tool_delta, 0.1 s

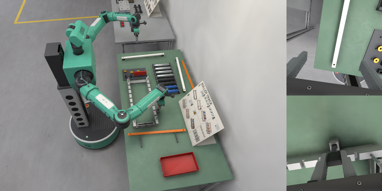R 168 1250 849, 0 100 0, 15 0 -99, 27. L -38 1104 1548, 0 100 0, 18 0 -98, 110. Base. Camera 1350, 2 80 61, 100 -3 0

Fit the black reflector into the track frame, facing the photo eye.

R499500505500500500473 L500500500500500500500
